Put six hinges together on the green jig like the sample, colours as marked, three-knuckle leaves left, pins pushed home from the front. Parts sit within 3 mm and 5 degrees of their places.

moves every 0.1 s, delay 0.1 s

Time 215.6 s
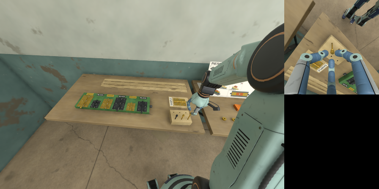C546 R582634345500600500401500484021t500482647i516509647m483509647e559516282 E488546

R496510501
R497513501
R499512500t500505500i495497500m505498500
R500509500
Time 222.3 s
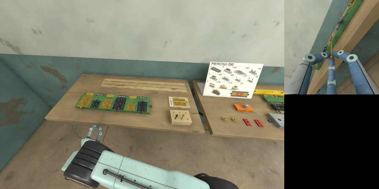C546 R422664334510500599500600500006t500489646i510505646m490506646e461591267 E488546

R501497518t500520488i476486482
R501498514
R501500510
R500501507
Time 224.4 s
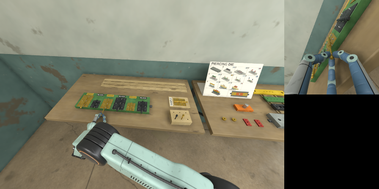C546 R424662357510516598498599484006t500489645i510506646m491506646e468582281 E488546

R502501524495499500500
R501501519497500500500
R500501513
R500502509
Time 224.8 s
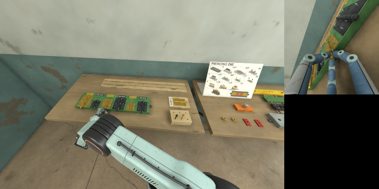C546 R425662365510522597498598478006t500489645i510506646m491506646e470581286 E488546

R499502507
R499502505
R499502505
R499502505
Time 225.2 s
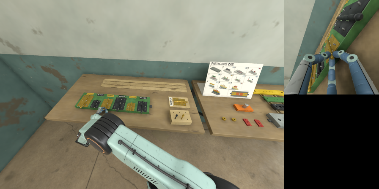C546 R425662367510522597498598478006t500489645i511506646m491506646e470582287 E488546

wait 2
R499502503t500512494i484490490m514489491
R499502502t500502499i497498499m503498499
R499502501t500498500i501501500m499501500
Rt500497500i503502500m497502500
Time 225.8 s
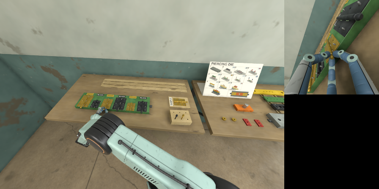C546 R425662366510522597498597478009t500487646i512506647m490507646e470582286 E488546

Rt500495500i505504500m494503500
Rt500494500i505505500m493503500
R500501500i505505500m493503500
R500500498t500498501i505504501m493503501
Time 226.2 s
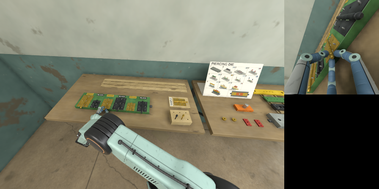C546 R425663367510523597498597477021t500481646i516509646m485509646e470582286 E488546

R499499494i502502501m497501501
R499497490i499500501m500500501
R498497486i498499500m502499500
R498497485m502499500
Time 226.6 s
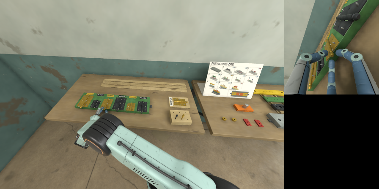C546 R424662363510523597498597477024t500481647i517511647m482510647e470580284 E488546

R499498489
R500499496
hold
hold
Rt500505500i495497500m504497500
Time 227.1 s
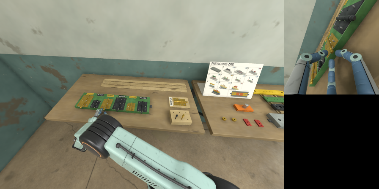C546 R424661360510523597498597478022t500481647i517510647m483510647e469579282 E488546

hold
Rt500506500i495497500m504497500
Rt500505500i495497500m505498500
Rt500505500i495497500m505498500
